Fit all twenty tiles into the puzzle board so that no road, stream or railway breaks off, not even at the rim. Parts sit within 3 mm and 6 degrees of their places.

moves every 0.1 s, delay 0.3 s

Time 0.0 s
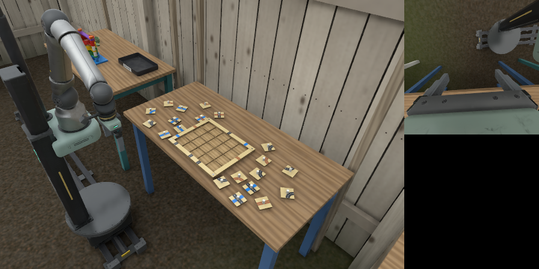C540 R409694467500600500434500575110e358594529

hold
B500497495
B500491483
B500482468
B500474453
B501467442
B504463434
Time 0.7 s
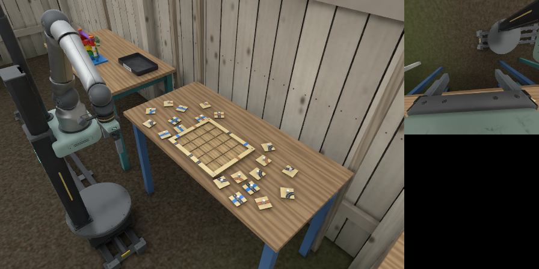C540 R409693462500600500437500577110e359594527

B506461431
B506462432
B508465437
B509472446
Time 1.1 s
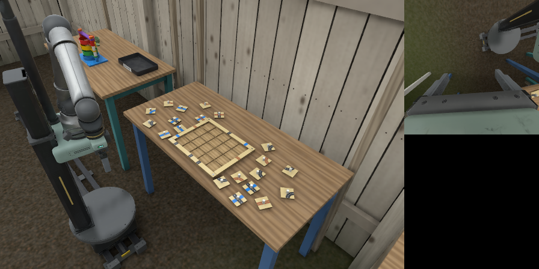C540 R404694437500600500452500588110e366594511

B507479459
B503491474
B501499489
hold
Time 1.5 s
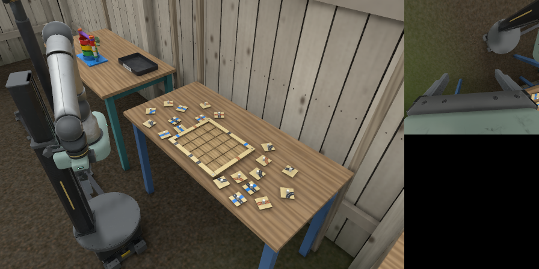C540 R398694415500600500468500595110e373594494

hold
hold
hold
hold
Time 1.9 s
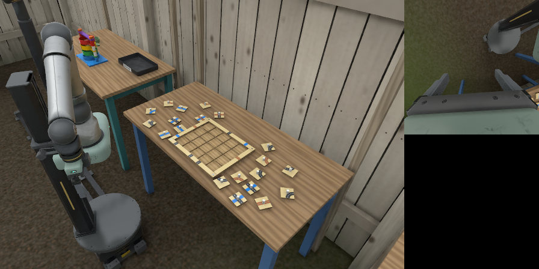C540 R395694413500600500472500596110e374594491

hold
R500504500e500504500
R500511500e500511500
R500518500e500518500
R500524500e501521499
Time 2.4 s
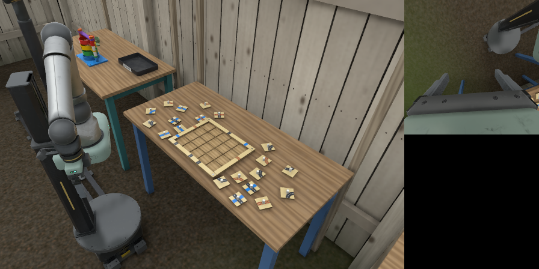C540 R395694413500600500471500596110e374594491

R500527500e502522498
R500523500e501521499
R500519500e500520501
R500519500e499520500
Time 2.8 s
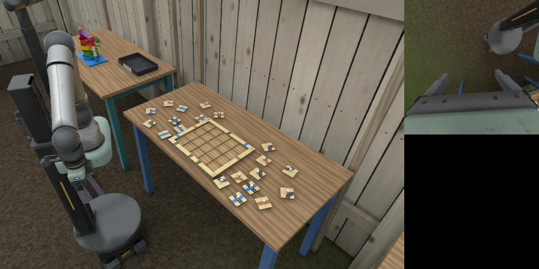C540 R395703413500600500471500596110e375601490

R500521500e500520500
R500520500e500520500
R500519500e500520500
R500518500e499520501
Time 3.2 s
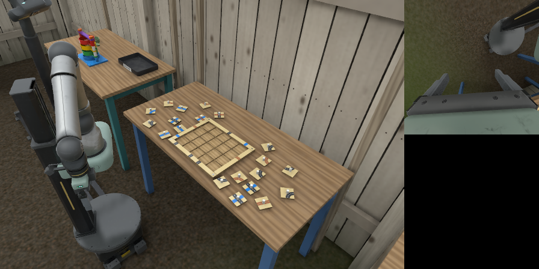C540 R395712413500600500471500596110e375610490

R500513500e497519503
R500506500e498511502
hold
hold
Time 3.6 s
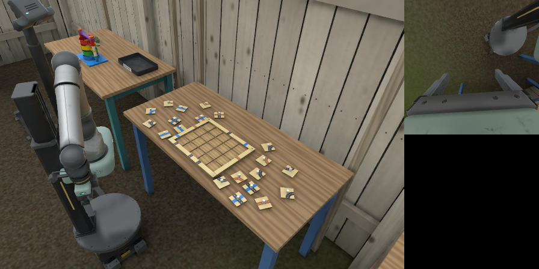C540 R395720413500600500471500596110e375619490

hold
hold
R505501502500502500460
R511500505500504500460
R525500511500509500460
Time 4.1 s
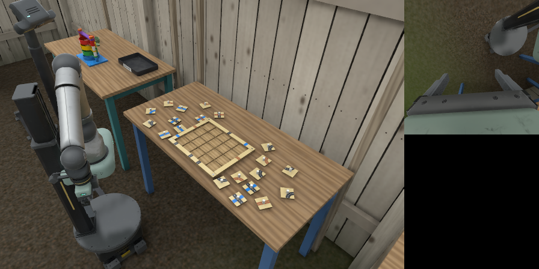C540 R395721413500600500471500596110e374621491

R540500517500514500461
R553500522500518500500
R559500525500521500500
R561500527500522500500
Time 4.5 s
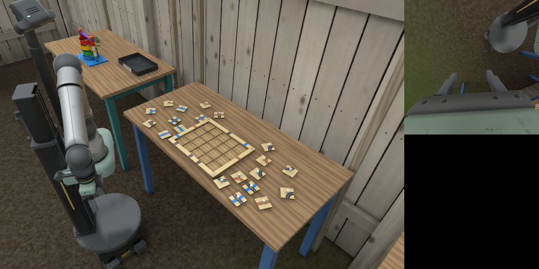C540 R401721415500600500479500598068e375621492

R561501527500522500500
R561500526500522499500
R562500526501522499500
R561500527501522500500
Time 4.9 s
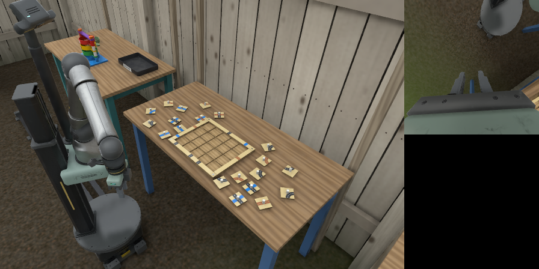C540 R426721426499600500509500600031e382622494

R562501527500522500500
R562500527500522499500
R561500526500522499500
R561502526500523500500
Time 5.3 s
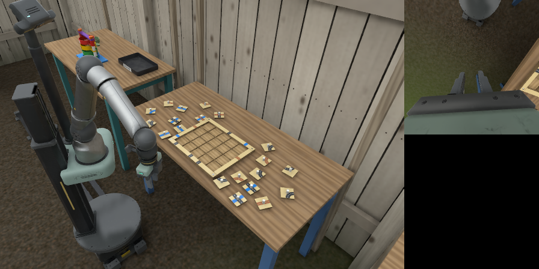C540 R453721438499600500541500591031e394626496

R561504526500522500500
R561511526500522499500
R561519525500522499500
R559529525500521499500
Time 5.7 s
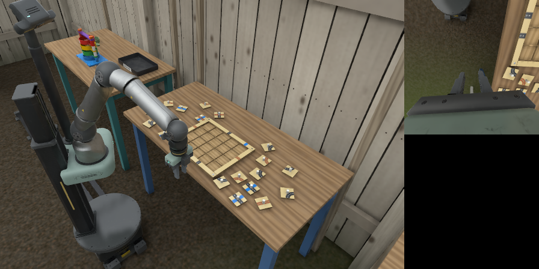C540 R480721449499600500569501573031e410634500

R555535523500520499500
R544534518500516499500
R533529513500512500500
R519519507500507499500
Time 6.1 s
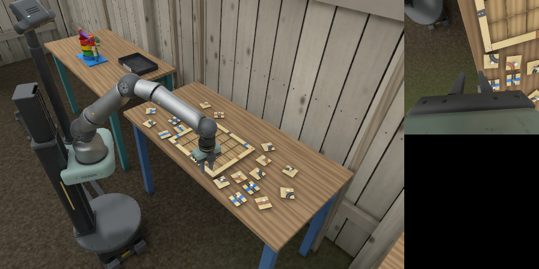C540 R506729461500600500589500546031e429650503

R509512503500503499500
R503504501
hold
hold
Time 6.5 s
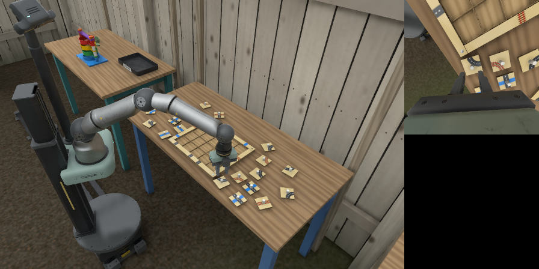C540 R521742467499600500596501529031e440666503

hold
R499506499
R498512499
R498518499
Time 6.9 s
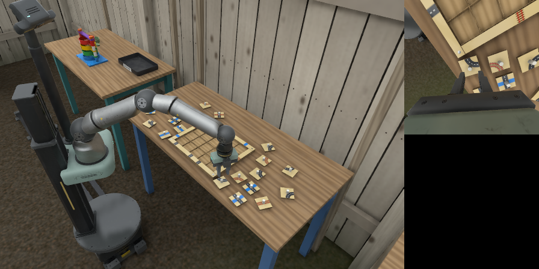C540 R522743468500600500596500528031e441667503

R498520499
R498519499
R498515499
R499510499
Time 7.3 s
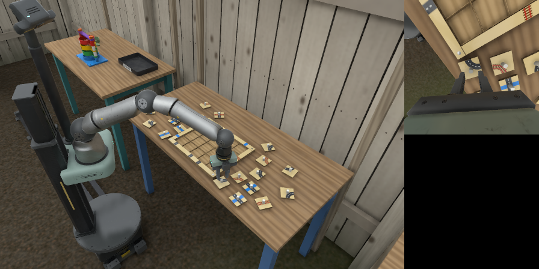C540 R521748467500600500596500528031e441667503

R500506499
R500502500
hold
R500499500500501500469
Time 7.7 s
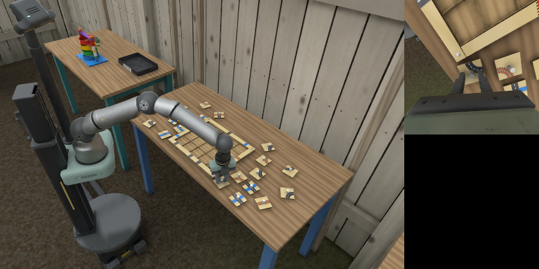C540 R521754467500600500596500528031e442669503

R500500500
hold
hold
hold
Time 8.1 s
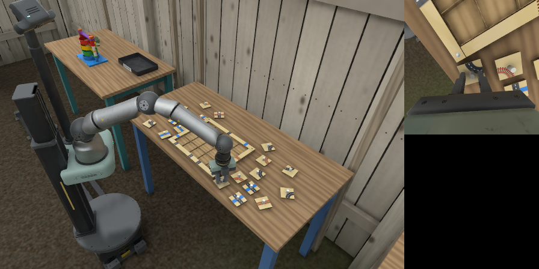C540 R521754467500600500596500528014e442669503

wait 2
R500494500
R500486500500499500500
R499478502500497500500
R499474506500494500500
R498476515500485500500
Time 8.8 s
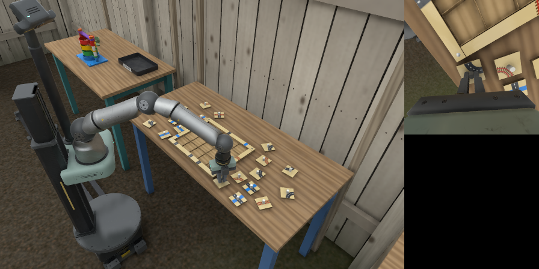C540 R521753467500600500596500528010e442669503

R497481523500475500500
R496490530500468500500
R495497534500465500500
R495500536500463501500
